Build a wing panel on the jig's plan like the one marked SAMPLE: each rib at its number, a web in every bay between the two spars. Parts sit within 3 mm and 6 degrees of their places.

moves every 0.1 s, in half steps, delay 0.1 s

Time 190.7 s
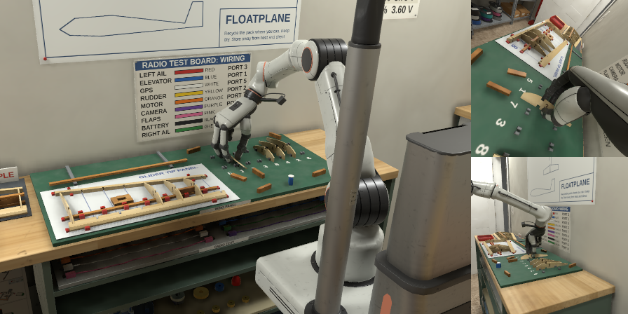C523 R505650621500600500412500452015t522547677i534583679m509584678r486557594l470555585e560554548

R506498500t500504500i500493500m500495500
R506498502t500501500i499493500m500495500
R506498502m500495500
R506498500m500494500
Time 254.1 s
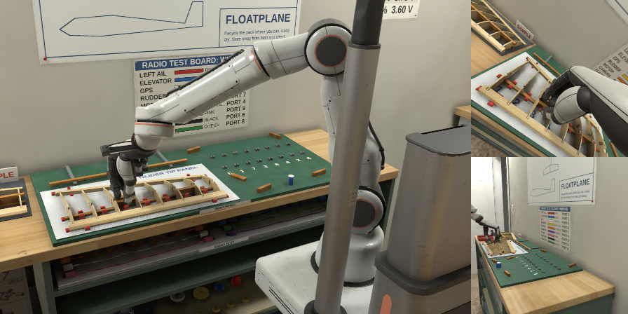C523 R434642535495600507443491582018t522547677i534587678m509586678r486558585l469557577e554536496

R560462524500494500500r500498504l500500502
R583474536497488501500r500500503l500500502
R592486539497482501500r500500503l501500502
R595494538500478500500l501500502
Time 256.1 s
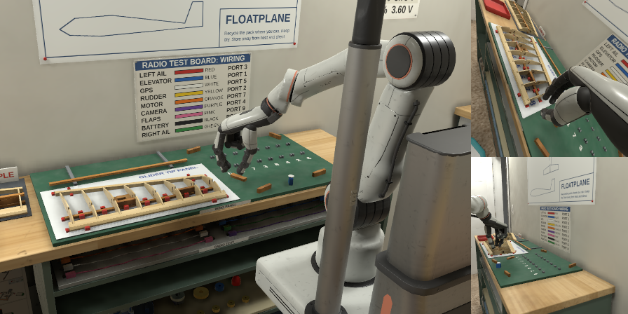C523 R511635567492600502405492530022t522545677i534588678m509588678r486557594l469556584e585536472

R596504541498474495500
R598504541498474495500
R596506541498476493500
R592510539496478492500
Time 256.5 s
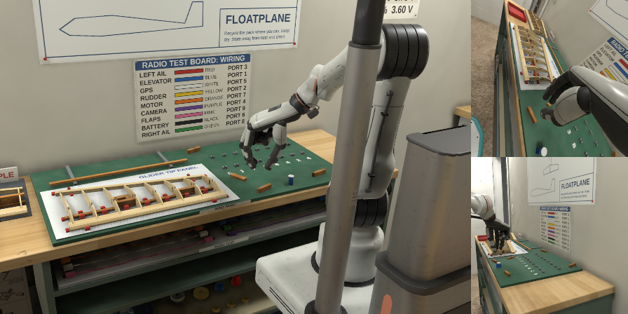C523 R531635575492600502401492512022t522545677i534588678m509588678r486557594l469556584e577534483

R587518536496484494500
R574524531498492495500
R550528520498496495500
R526526509
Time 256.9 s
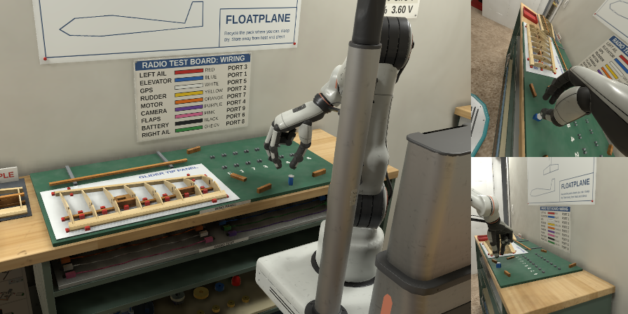C523 R549639583493600501400493503022t522545677i534588678m509588678r486557594l469556584e577533495

R510516501
R503506499
hold
hold
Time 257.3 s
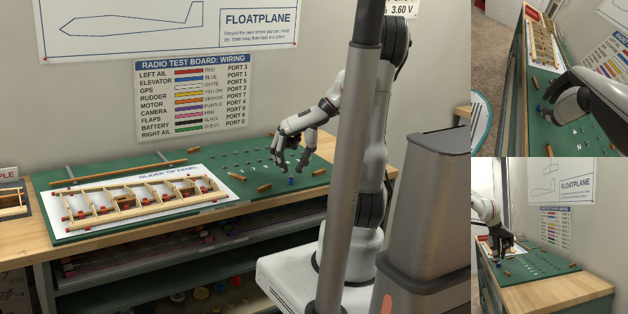C523 R551642583495600499400495502022t522545677i534588678m509588678r486557594l469556584e577533497

hold
hold
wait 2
R499510496501498498500
R498518493501496496500
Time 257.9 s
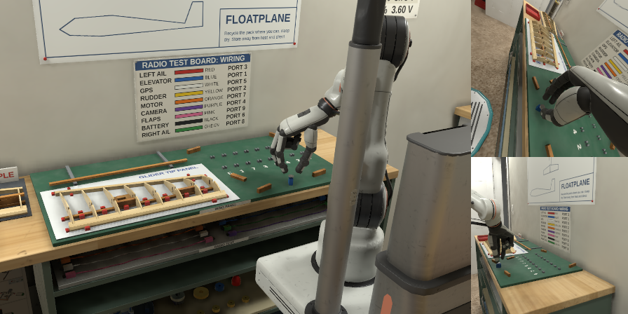C523 R551642583495600500400495502022t522545677i534588678m509588678r486557594l469556584e577533497

R499522496501496498500
R501522498503496499500
R501522498
R501520498
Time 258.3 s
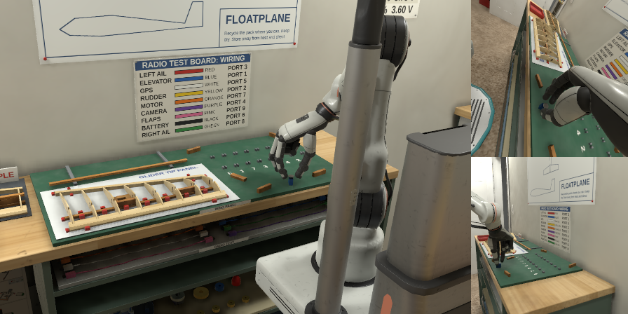C523 R550647583497600501400497499022t522545677i534588678m509588678r486557594l469556584e577533499

R500512500
hold
hold
hold
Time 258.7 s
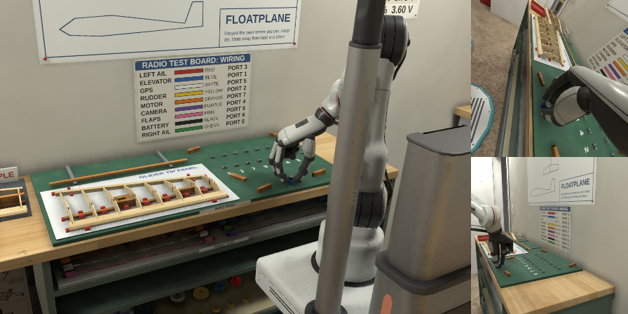C523 R550649583497600501400497499022t522545677i534588678m509588678r486557594l469556584e577533500

Rt500504500i500497500m500496500
Rt500506500i500494500m500494500
Rt500506500
Rt500506500i500494500m500494500
Rt500505500i500494500m500494500
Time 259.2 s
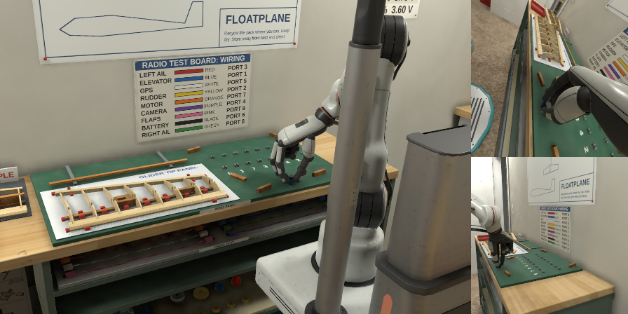C523 R550649583497600501400497499011t522550677i534583678m509583678r486557594l469556584e577533500

Rt500502499i499498499m500499499
Rt500506498i499498499m500498498r500500498l501500499
Rt500507497r500500496l501501496
Ri500497499m500497499r500500496
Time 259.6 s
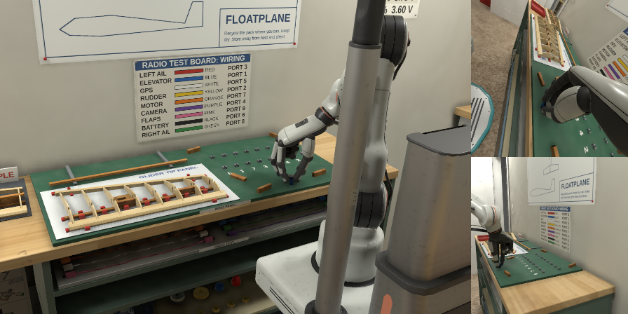C523 R550649583497600501400497499008t522552677i534582679m509582678r486557592l470556583e577533500

Ri499496499r500500496l501501496
Rr500500496l500501497
R501496498
R500492500r500501497l500500497
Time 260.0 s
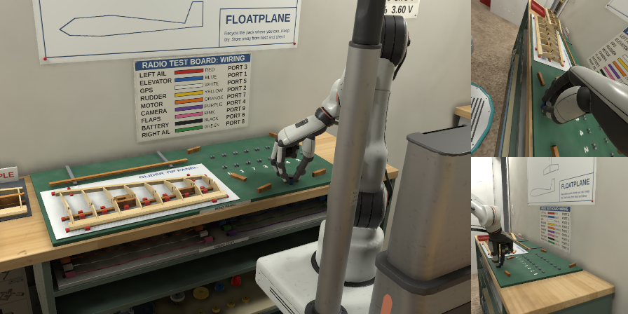C523 R550649583497600501400497499008t521552676i534581679m509581678r486557587l470558578e577533500

R500488500
R500486500r499502498
R501488498
R502492501
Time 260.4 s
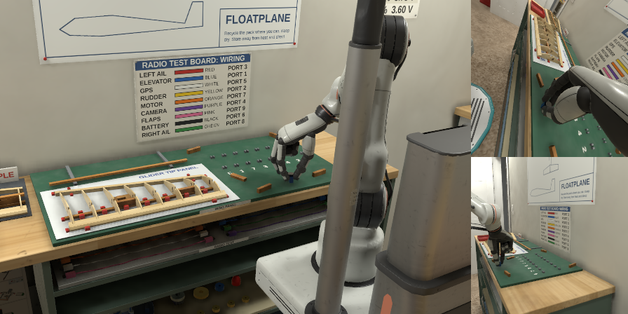C523 R550647583497600501400497499008t521551676i533581679m509581678r486558585l470557576e577533498

hold
hold
R501500498
hold
R499496497
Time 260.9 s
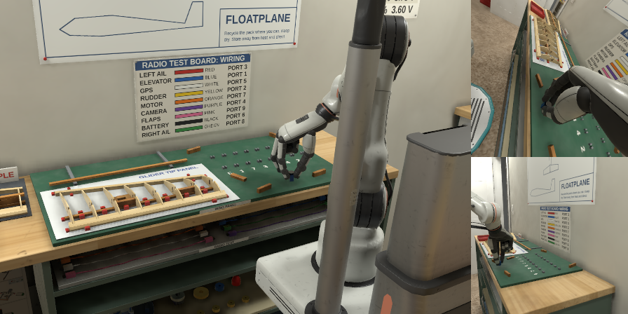C523 R551646583497600501400497499008t521551676i533581679m509581678r486559585l469557576e577533498

R496480499
R489462496500502500500
R464450487500506500500
R439450480500510500500
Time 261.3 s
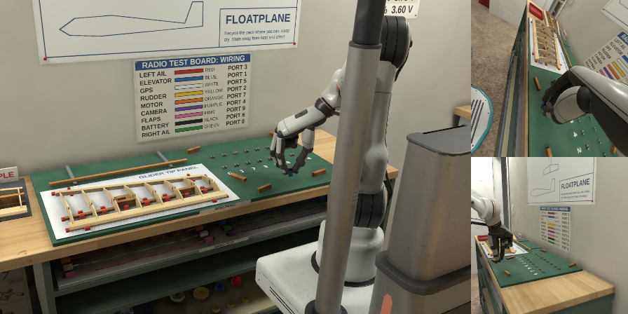C523 R547639582497600501400497501008t521551676i533581679m509581678r486559585l469557576e577533492

R418462473497518501500
R408478467499524504500
R404490466501526503500
R402496465501528504500
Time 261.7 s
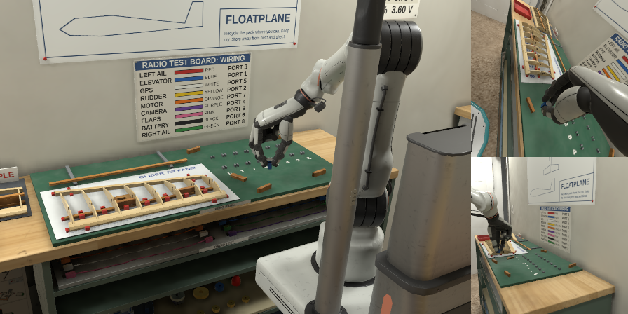C523 R527634575498600500401498517008t521551676i533581679m509581678r486559584l469557576e579534479

R404498466501528504500
R406498466501528504500
R408496467502526505500
R413498469502526505500
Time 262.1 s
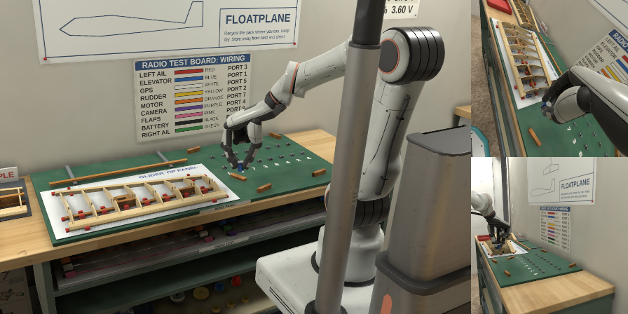C523 R506633568498600500407498537008t521551676i533581679m509581678r486559584l469557576e587536475

R419498471502524505500
R423498472502522505500
R427498474502520507500
R434498476501518504500
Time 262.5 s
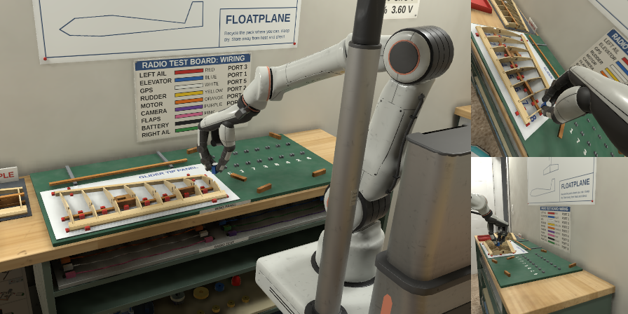C523 R489633562496600501415496553008t521551676i533581679m509581678r486559584l469557576e590535479

R438498478501516504500
R438498478501516504500
R440500476501516504500t501505499m500497499r500501499
R438500478501516503500
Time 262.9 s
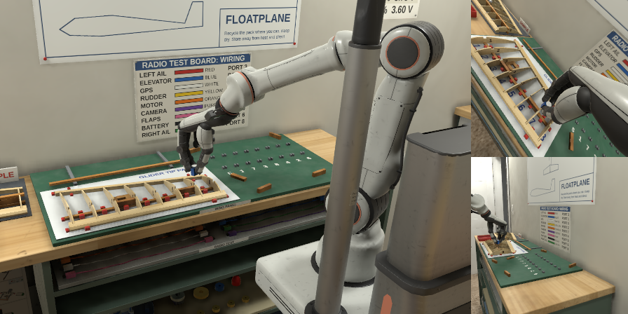C523 R474633557495600502424495565008t521551677i533581678m509581678r486559584l469557576e588534486

R434500476501518503500
R427498474501520503500
R417500470499524502500
R408500467499526502500
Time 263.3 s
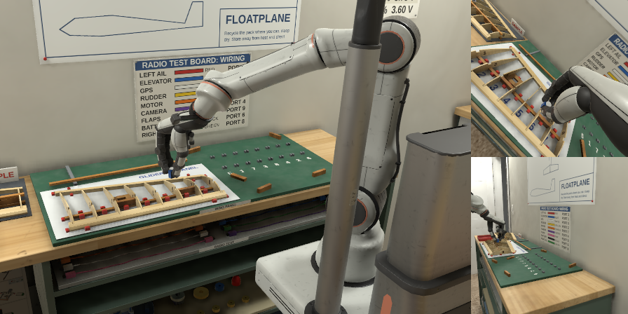C523 R459633552495600503434494575008t522551677i533581678m509581678r486559584l469557576e577533493

R404502466501524503500
R406504466501522503500
R413510471501516503500
R420518473501510503500
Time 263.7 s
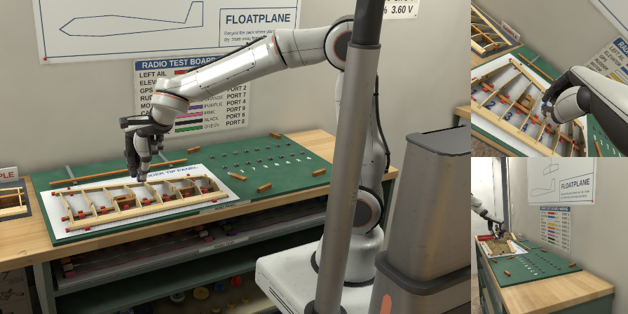C523 R435635544495600505448493585008t522551677i533581678m509581678r486559584l469557576e557535498

R447524481
R474524491
R492512497
R501504498499500502500
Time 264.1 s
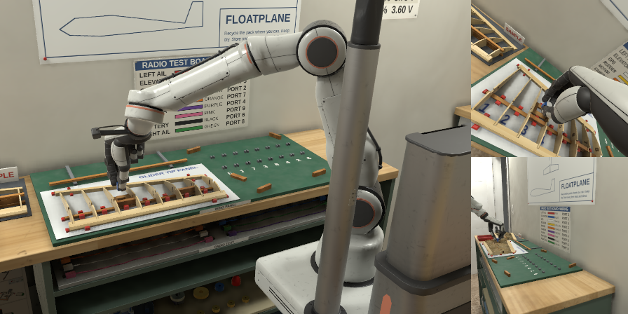C523 R429639542494600505449493586008t522551677i533581678m509581678r486559584l469557576e549538498

hold
hold
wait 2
R504496501
hold
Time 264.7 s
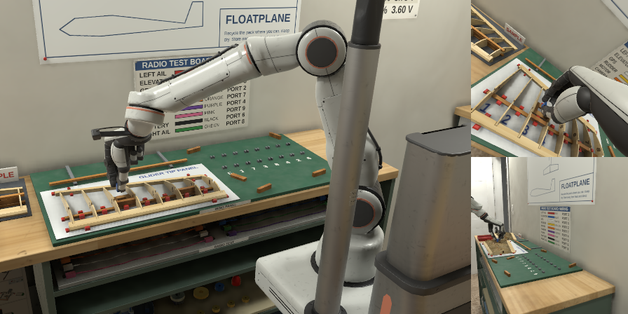C523 R429639542494600505449492586008t522551677i533581678m509581678r486559584l469557576e549538498

hold
hold
R504500501
R504506501
R502508501497498501500
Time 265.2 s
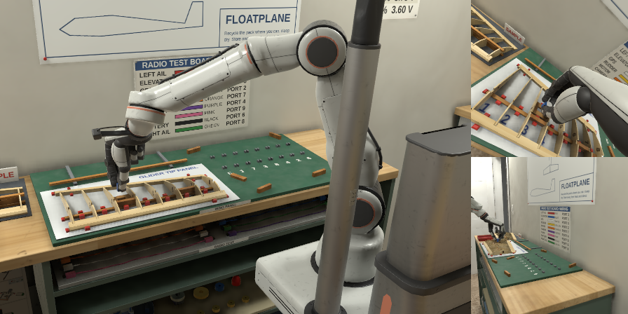C523 R430640543494600505449493586008t522551677i533581678m509581678r486559584l469557576e549538498

R502510501
R502508501
R503510499500498500500
R503508499
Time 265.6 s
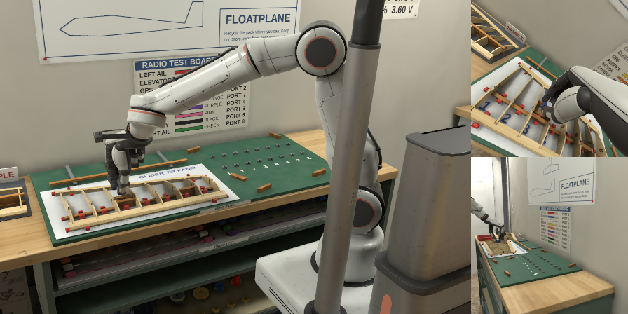C523 R430642543494600504448493585008t522551677i533581678m509581678r486559584l469557576e548538499

R502508501499498502500
R502510501497498501500
R502510501
R502506501
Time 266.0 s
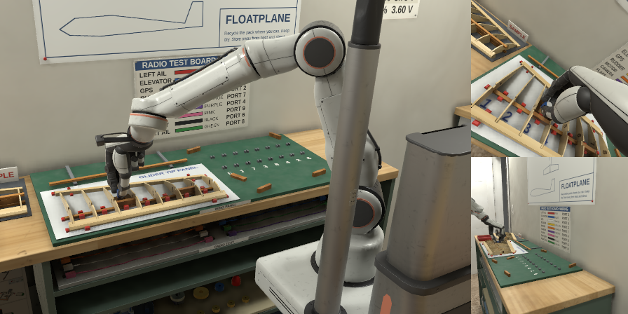C523 R429645543494600503447494585008t522551677i533581678m509581678r486559584l469557576e548538499

R502504501
R502504501
hold
hold
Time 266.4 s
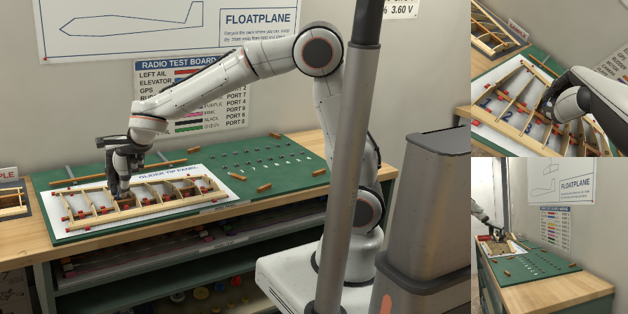C523 R429646543493600503447494585008t522551677i533581678m509581678r486559584l469557576e547538499

R504500499
R504500499500496500500
R502500501500492500500
R502500501500492500500
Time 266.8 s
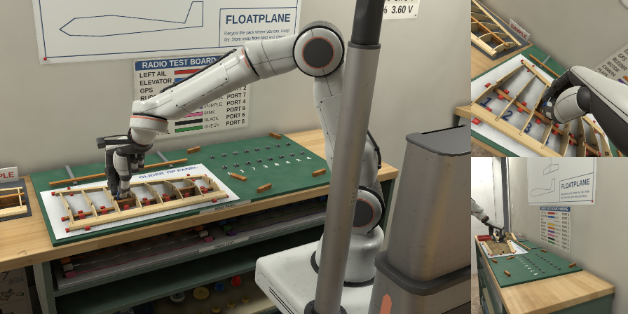C523 R430646543494600503444494583008t522551677i533581679m509581678r486559584l469557576e548538499

R502500501
hold
R502502501
hold
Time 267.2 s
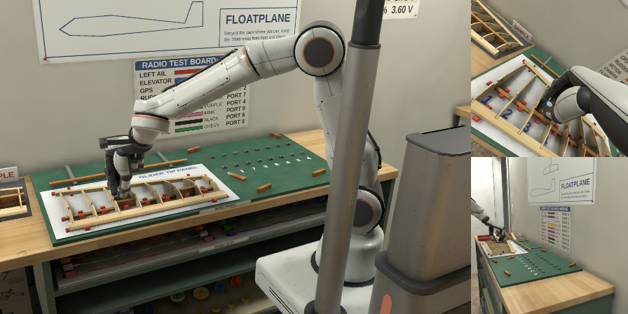C523 R429646543494600503443494582008t522551677i533581679m509580678r486559584l469557576e548538499

hold
R503498499
hold
hold
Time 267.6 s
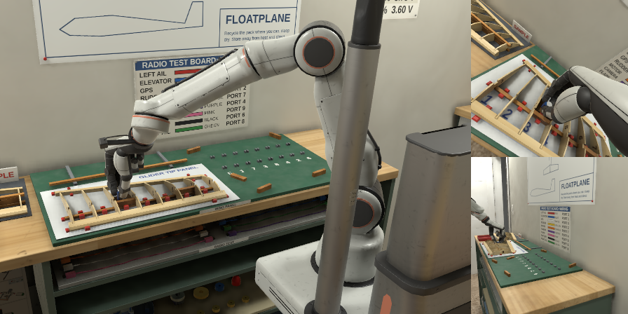C523 R429646543494600503443494582008t522551677i533581679m509580678r486559584l469557576e548538499

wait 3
R502498501t500504499i500497499m500499499
Rr500500501l501500501
hold
R501498503r500499501
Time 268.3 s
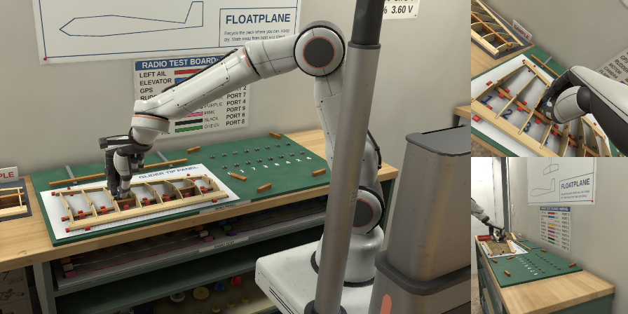C523 R429646543494600503443494582008t522551677i534581678m509581678r486559585l470557577e548538499

hold
hold
hold
hold
R501498498500504500500
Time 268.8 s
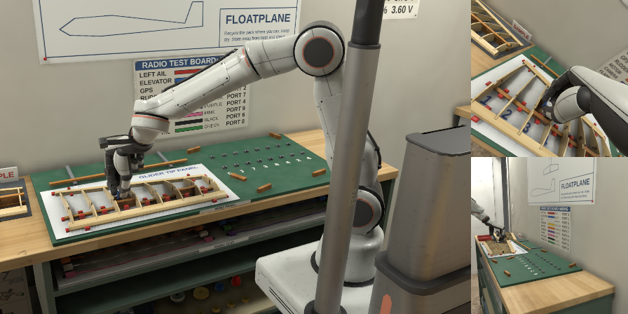C523 R429646543494600503443494582008t522551677i534581678m509581678r486559585l470557577e548538499

hold
R501498498502502501500
hold
hold
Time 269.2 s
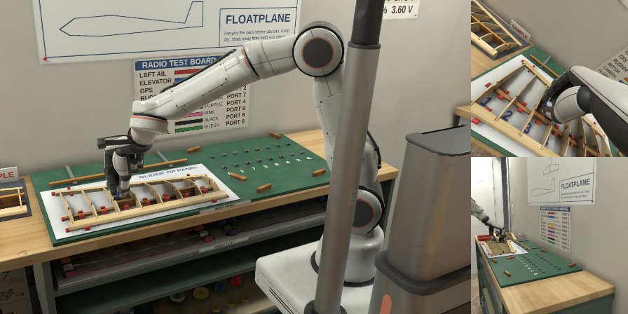C523 R429646543493600504445493583008t522551677i534581678m509581678r486559585l470557577e547538499

R504500501
hold
R502500501
hold
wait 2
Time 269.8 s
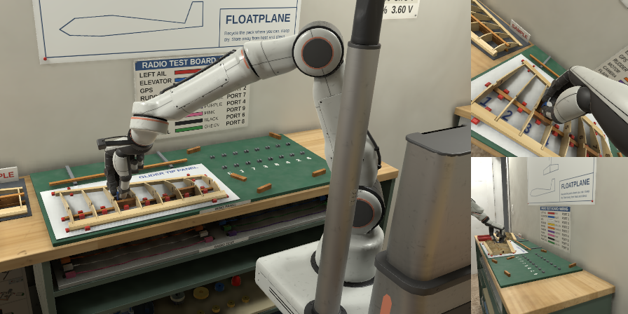C523 R429646543493600503445493583008t522551677i534581678m509581678r486559585l470557577e547538499

Ri499498499l500500501
R503496499t500501500i500499500m500499500
R503494499t500499500i500501500m500501500l500500499
R502494501t500499500i500501500l500500499
R502490501t500498500i500502500m500502500
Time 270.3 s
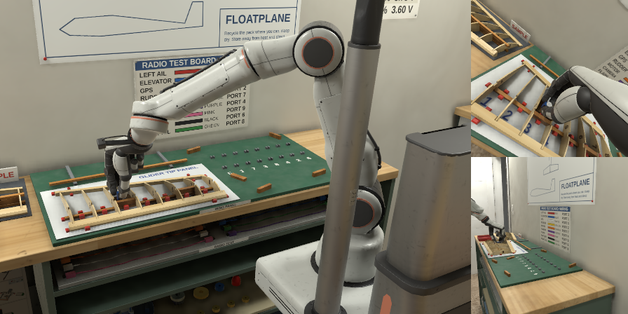C523 R429645543493600503445493583011t521550677i534582678m509582678r486558585l469557577e547538499

R504484501t500498500i500503500m500503500
R509466505t500495500i500506500m500505500r500500501l501500501
R521454512t500497500r500500503l501500502
R551458531i500503500r500498504
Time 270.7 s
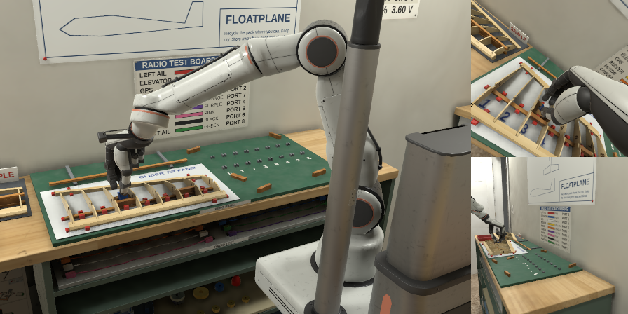C523 R432638545493600504445493583020t521546677i534588678m509587678r486558587l470557578e552537499

R578474549r500498505l500499502
R592486558498500499500i500499500r500498504l500499502
R595494560r500500503l500500502
R595496562501498498500r500501502l501500502
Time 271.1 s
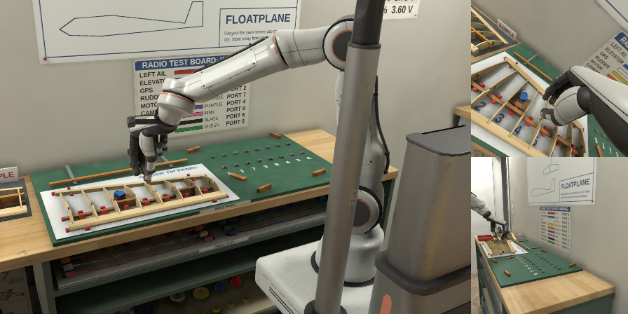C523 R450636556493600503444494583020t521546677i534587678m509587678r486556591l469556580e566534497

R593498561501498498500r500501502l501500502
R594498559l500500502
R594498559501500498500l500500503
R596498558
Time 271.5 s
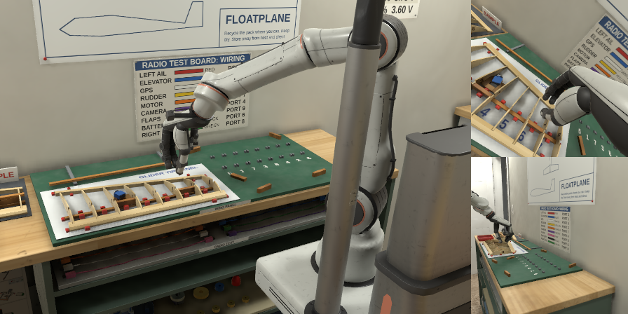C523 R470636569494600502443494582020t521546677i534587678m509587678r486557593l469556583e578533493

R599498557501500498500
R600498553501500496500l501499501
R601498551501498496500
R605498546
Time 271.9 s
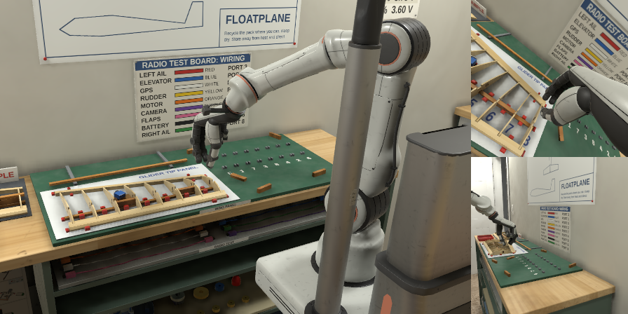C523 R491636580494600502442495581020t521546677i534587678m509587678r486557593l470555585e584534486

R606498542
R607500539499500496500
R607500534
R609500528501498496500
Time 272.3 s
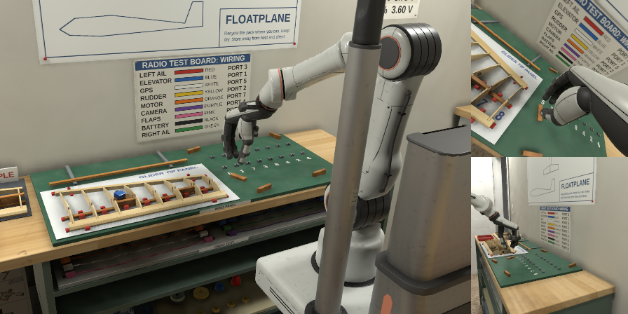C523 R514635589495600502441496581020t521546677i534587678m509587678r486557593l470555585e584535478

R610502525
R610502525499498496500
R611502523
R609502522
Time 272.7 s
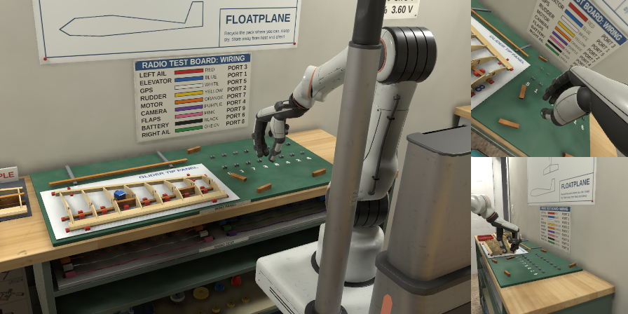C523 R538635594495600503440495580020t521546677i534587678m509587678r486557593l470555585e580535474

R609502522498498493500
R609504522
R609508522
R600522519
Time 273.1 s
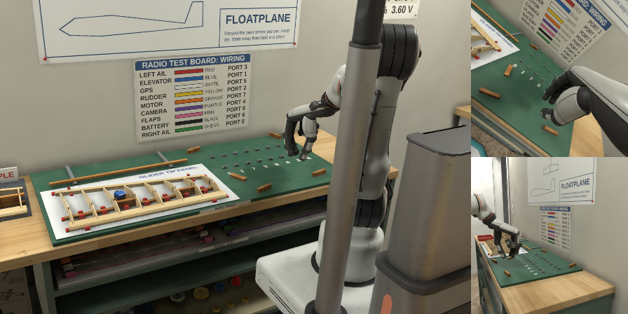C523 R562636598496600503439496579020t521546677i534587678m509587678r486557593l470555585e575534480

R586532516
R554536511
R526532505
R508520501
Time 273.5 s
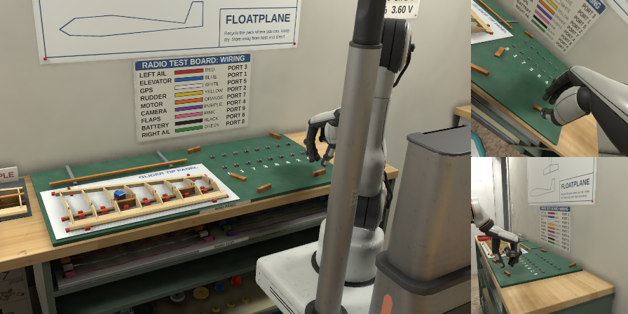C523 R575643601497600502439497579020t521546677i534587678m509587678r486557593l470555585e575533489

hold
hold
hold
hold
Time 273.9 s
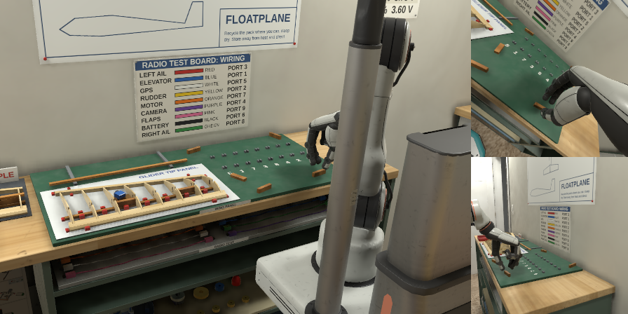C523 R575644601498600502439497579020t521546677i534587678m509587678r486557593l470555585e575533489

R498500499
hold
R498500499
hold
hold
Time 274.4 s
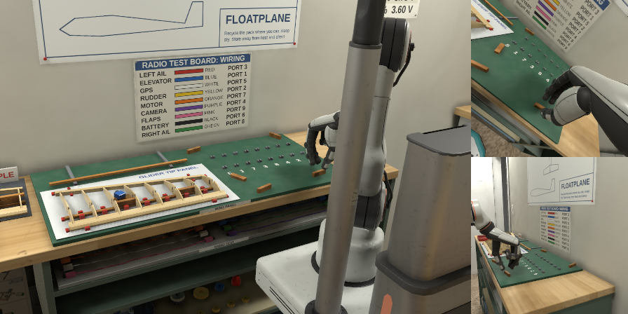C523 R575644601498600502439497579020t521546677i534587678m509587678r486557593l470555585e575533489

hold
R501512498501498498500
R501526498503496499500
R501530498
R501526498500500500500
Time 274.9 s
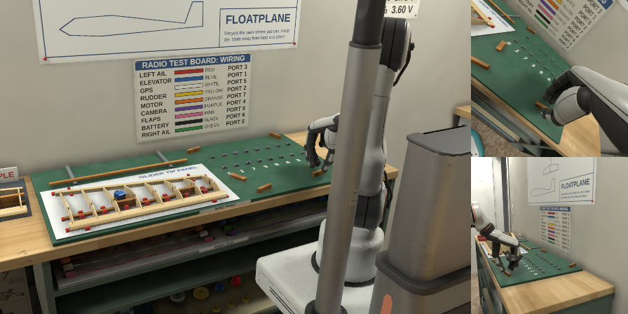C523 R575648601499600503438497578020t521546677i534587678m509587678r486557593l470555585e576533491

R500516500
hold
hold
Rt500504500i500496500m500497500
R500498500t500506500i500494500m500495500
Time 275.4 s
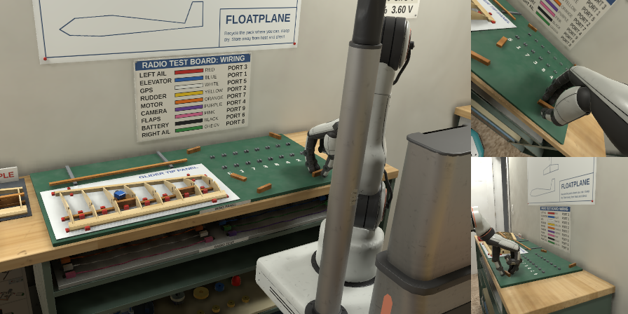C523 R575651601499600502438497578020t521546677i534587678m509587678r486557593l470555585e577533493

Rt500506500i500493500m500495500
Rt500506500i500493500m500495500
Rt500506500i500493500m500495500
Rt500501499i499498499m500495500
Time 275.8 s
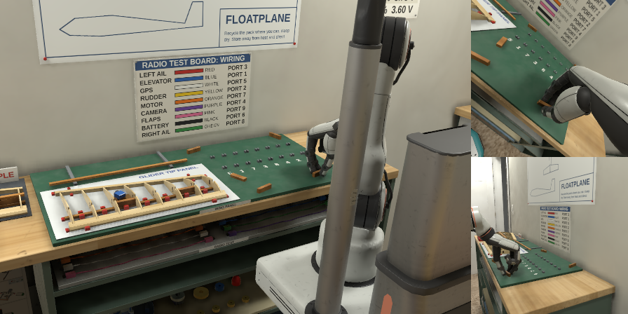C523 R575650601499600503438497578007t522552678i535579679m509581678r486557593l470555585e576533493

Rt500505498i499497498m499499499l500500499
Rt500507497i499497498m499499498r500500496l500500496
Rl501500496
Rt501507498m500498499r500500496l501501496
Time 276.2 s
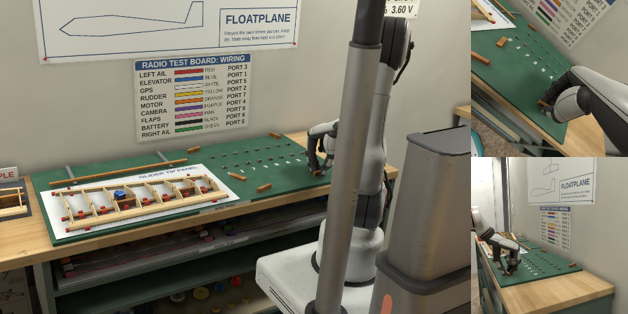C523 R575650601499600503438497578006t521552677i534578678m509581678r486557590l470555582e576533493

Rr500500496l501501496
R500496500
R500492500t501506499i499496499r500501497l500501497
R500488500
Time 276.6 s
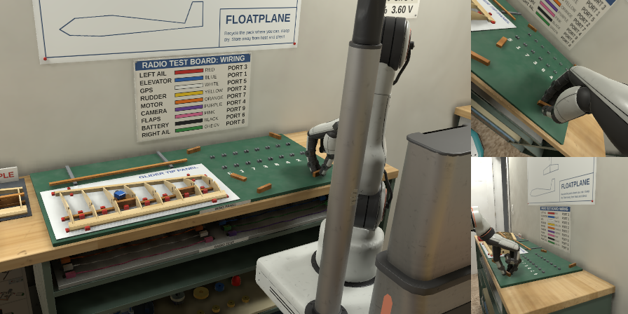C523 R575650601499600503438497578006t521553677i534579678m509581678r486557587l470556578e576533492

R500486500r499502498l500501498
R500488500
R500492500
hold
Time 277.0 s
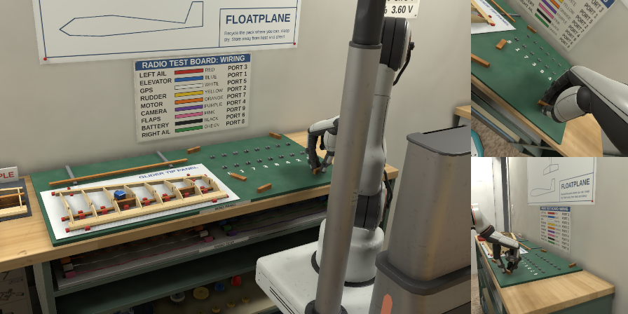C523 R575647601499600503438497578006t521552677i534578679m509581678r486559584l470558576e576533491

hold
R501500498
hold
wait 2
R498482499
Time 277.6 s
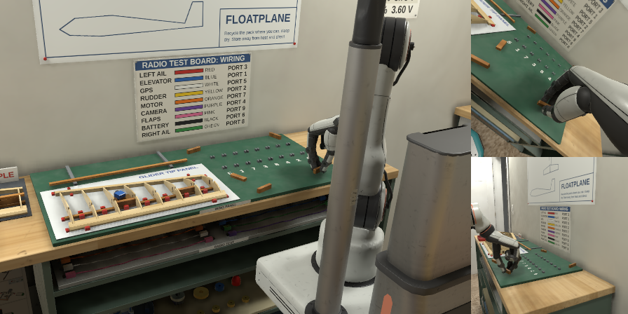C523 R575647601499600503438497578006t521552677i534578679m509581678r486559584l469558576e576533491

R490462499
R469450497500502500500
R446450496
R426458493500504500500
